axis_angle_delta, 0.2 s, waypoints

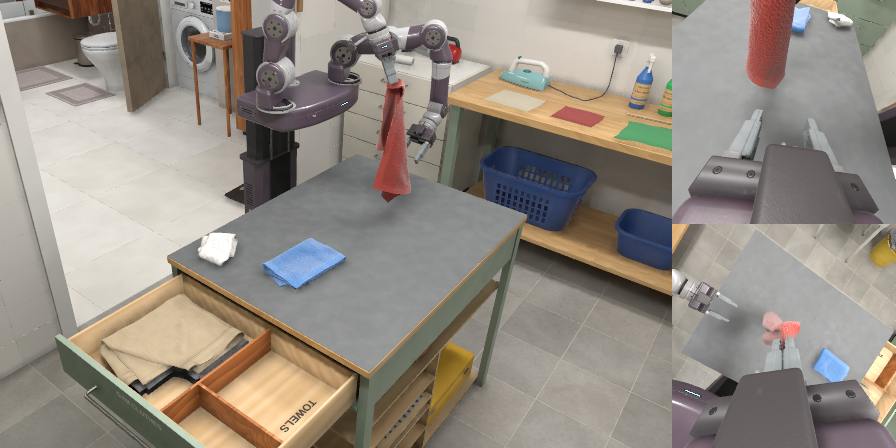R 415 -47 1333, 37 14 -92, 67 -72 15, 5. L 387 162 991, 2 -82 -58, -100 -4 3, 59. Base. Camera 1362 -1584 1911, -51 69 -52, 79 61 4

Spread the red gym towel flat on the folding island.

right position: 0.0 0.0 0.5; rotation: 0.39 0.10 -0.91 16.6; gripper: 0.7
left position: 0.0 -0.6 0.0; rotation: -1.00 -0.06 0.00 1.2
base: 0.0 0.0 0.0
